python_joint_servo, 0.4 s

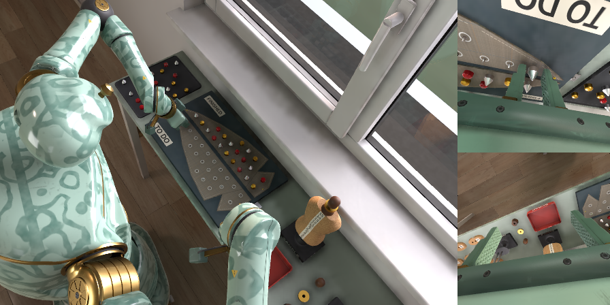R joints 147 71 -103 130 -106 130 -166, 342 -298 1094, 0 0 -100, 0 100 0, 110. L joints 103 57 -123 134 64 -85 127, 438 255 815, 44 10 -89, -19 98 2, 25. Torso joints 256. Base. Camera 202 -416 1847, 27 42 -87, 90 -44 7
right.servo_j([2.562, 1.236, -1.805, 2.265, -1.853, 2.266, -2.898])
right.gripper.move(0.110)
left.servo_j([1.797, 0.989, -2.152, 2.339, 1.111, -1.479, 2.216])
left.gripper.move(0.025)
torso.move(0.256)
base.move(0.000, 0.000, 0.000)

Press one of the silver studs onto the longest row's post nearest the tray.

right.servo_j([2.560, 1.237, -1.806, 2.266, -1.854, 2.263, -2.897])
left.servo_j([1.906, 0.969, -2.122, 2.190, 1.553, -1.379, 1.894])
